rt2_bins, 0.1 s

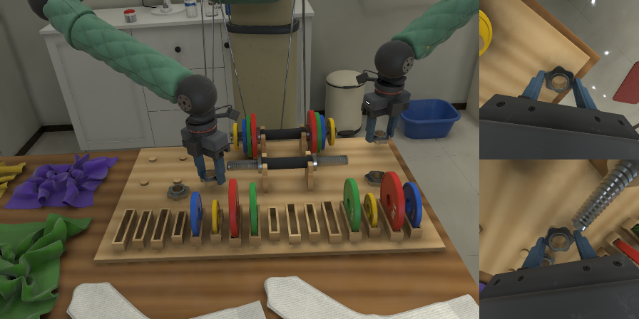R 735 97 54, -1 4 -100, 40 91 3, 55. L 468 477 54, -2 -5 -100, -62 78 -2, 55. Camera 1484 444 613, -79 -29 -54, -30 95 -7

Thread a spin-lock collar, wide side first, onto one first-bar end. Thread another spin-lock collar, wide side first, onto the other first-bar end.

0 124 128 134 138 132 129 162 128 127 136 118 134 135 162
